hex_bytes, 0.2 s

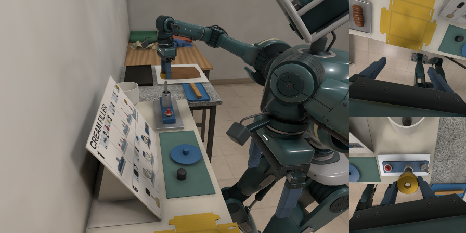R -38 367 1009, 0 100 0, -33 0 94, 51. L 172 331 320, 0 100 0, -12 -1 99, 110. Base. Camera 567, 0 50 86, 100 0 0

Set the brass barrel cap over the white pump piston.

80381C8668068007F39F6800800800800800800000800800800
